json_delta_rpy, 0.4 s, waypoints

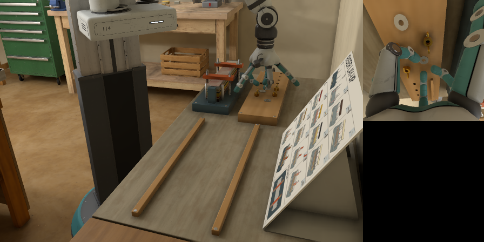R 392 445 18, 0 0 -100, -96 27 0, 33, tips 0 -25 133, 112 -36 130, 14 20 133, -14 20 133, -113 -37 129. Camera 1382 -328 491, -82 37 -44, 43 90 -5

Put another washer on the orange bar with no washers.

{"arm": {"position": {"x": -1.7, "y": 0.3, "z": -19.4}, "rotation": {"roll": -0.3, "pitch": -0.4, "yaw": 0.0}, "thumb": {"thumb_x": 0.0, "thumb_y": 0.1, "thumb_z": 0.0}, "index": {"index_x": -0.4, "index_y": -0.3, "index_z": 0.4}, "middle": {"middle_x": 0.2, "middle_y": 0.5, "middle_z": 0.1}, "ring": {"ring_x": 0.2, "ring_y": 0.5, "ring_z": 0.1}, "little": {"little_x": -0.4, "little_y": -0.5, "little_z": -0.4}}}
